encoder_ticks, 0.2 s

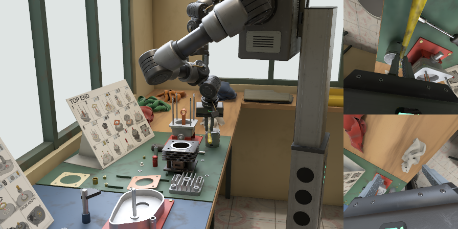R joints 106 40 -124 110 -64 4 7, 491 -311 1088, 0 0 -100, -50 -86 0, 110. L joints 58 14 -111 117 -54 -50 110, 298 15 900, 13 -32 -94, 92 39 0, 11. Torso joints 923. Base. Camera -275 1542 1435, 42 -86 -28, -90 -44 -1
3255,2503,632,3298,1323,2089,2128,110,2713,2202,787,3375,1435,1481,3295,11,923,0,0,2048

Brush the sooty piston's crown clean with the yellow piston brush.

3255,2508,631,3297,1324,2089,2123,110,2693,2207,764,3423,1411,1426,3340,0,923,0,0,2048
